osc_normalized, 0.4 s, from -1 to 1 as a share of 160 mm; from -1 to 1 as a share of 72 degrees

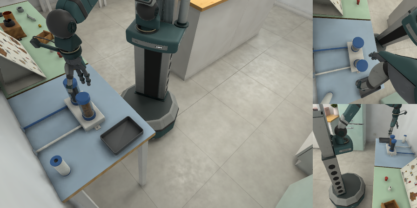R 651 -63 1036, 60 9 -80, -79 -12 -60, 96, tips 15 21 124, 25 133 108, 4 139 114. Base. Camera 1016 343 1566, -60 -15 -78, -32 95 6

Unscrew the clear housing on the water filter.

[0.027, 0.007, -0.319, 0.000, 0.000, 0.000, -1.00, 0.000, 0.000, 0.000, 0.000, 0.000, 0.000, 0.000, 0.000, 0.000, 0.000, 0.000, 0.000]
